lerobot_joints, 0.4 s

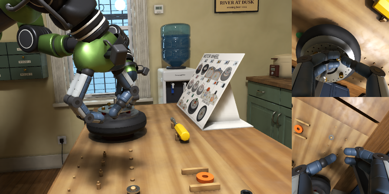R joints 33 -3 107 36 -86 119, 445 -382 169, 0 0 -100, -85 -52 0, 16, tips 0 -17 130, 12 16 131, -12 16 131. L joints -26 5 88 27 -63 135, 486 -27 108, 0 0 -100, 42 -91 0, 1, tips 0 10 130, 12 -9 131, -12 -8 131. Torso joints 837. Base. Camera 486 -800 284, 7 98 -18, 100 -8 -4
{"right_j1.pos": 33.1, "right_j2.pos": -2.6, "right_j3.pos": 107.3, "right_j4.pos": 35.5, "right_j5.pos": -85.9, "right_j6.pos": 118.8, "right_grip.pos": 13, "right_thumb_x.pos": 0.0, "right_thumb_y.pos": -17.2, "right_thumb_z.pos": 129.6, "right_index_x.pos": 11.5, "right_index_y.pos": 15.6, "right_index_z.pos": 130.6, "right_middle_x.pos": -11.5, "right_middle_y.pos": 15.7, "right_middle_z.pos": 130.8, "left_j1.pos": -26.0, "left_j2.pos": 5.4, "left_j3.pos": 87.9, "left_j4.pos": 27.3, "left_j5.pos": -63.1, "left_j6.pos": 134.7, "left_grip.pos": 1, "left_thumb_x.pos": 0.0, "left_thumb_y.pos": 9.6, "left_thumb_z.pos": 129.6, "left_index_x.pos": 11.5, "left_index_y.pos": -9.1, "left_index_z.pos": 130.9, "left_middle_x.pos": -11.5, "left_middle_y.pos": -8.1, "left_middle_z.pos": 130.7, "t1.pos": 837.4, "forward.pos": 0.0, "left.pos": 0.0, "turn_left.pos": 0.0}

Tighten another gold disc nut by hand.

{"right_j1.pos": 33.0, "right_j2.pos": -2.6, "right_j3.pos": 107.3, "right_j4.pos": 35.5, "right_j5.pos": -85.8, "right_j6.pos": 118.9, "right_grip.pos": 13, "right_thumb_x.pos": 0.0, "right_thumb_y.pos": -16.7, "right_thumb_z.pos": 129.9, "right_index_x.pos": 11.5, "right_index_y.pos": 15.5, "right_index_z.pos": 130.7, "right_middle_x.pos": -11.5, "right_middle_y.pos": 16.0, "right_middle_z.pos": 130.9, "left_j1.pos": -24.9, "left_j2.pos": 6.9, "left_j3.pos": 85.6, "left_j4.pos": 32.3, "left_j5.pos": -68.5, "left_j6.pos": 122.8, "left_grip.pos": 0, "left_thumb_x.pos": 0.0, "left_thumb_y.pos": 3.1, "left_thumb_z.pos": 125.2, "left_index_x.pos": 11.5, "left_index_y.pos": -3.7, "left_index_z.pos": 128.0, "left_middle_x.pos": -11.5, "left_middle_y.pos": -3.2, "left_middle_z.pos": 127.6, "t1.pos": 837.3, "forward.pos": -0.1, "left.pos": -0.1, "turn_left.pos": 0.0}
